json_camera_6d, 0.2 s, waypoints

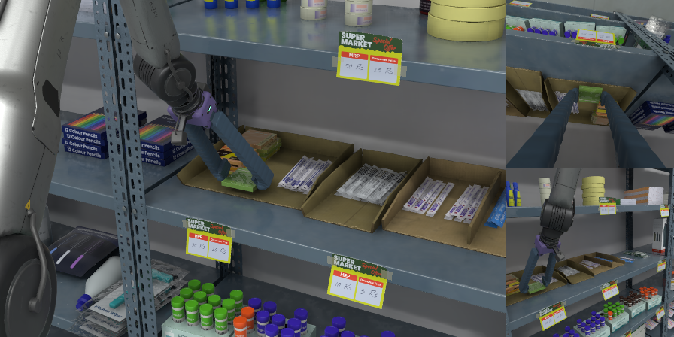R -24 10 1666, 32 45 83, -88 -18 44, 78. Camera 1655, -2 -91 -41
{"arm": {"position": [-0.024, 0.010, 1.666], "rotation": [-0.343, 0.876, -0.339, -0.882, -0.176, 0.436], "gripper": 0.078}}

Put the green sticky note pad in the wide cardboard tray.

{"arm": {"position": [-0.015, 0.014, 1.680], "rotation": [-0.342, 0.873, -0.348, -0.883, -0.171, 0.438], "gripper": 0.074}}
